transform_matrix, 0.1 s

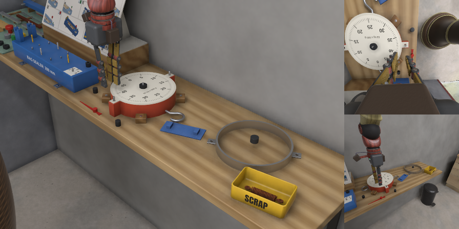R 590 -34 101, 0 0 -100, -98 18 -1, 24. Camera -236 -845 723, 68 48 -55, 58 -82 0
matrix: -0.178 -0.984 0.004 0.590 -0.984 0.178 -0.005 -0.034 0.004 -0.005 -1.000 0.101; gripper: 0.024

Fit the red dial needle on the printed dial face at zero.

matrix: -0.178 -0.984 -0.004 0.556 -0.984 0.178 -0.001 -0.013 0.001 0.003 -1.000 0.081
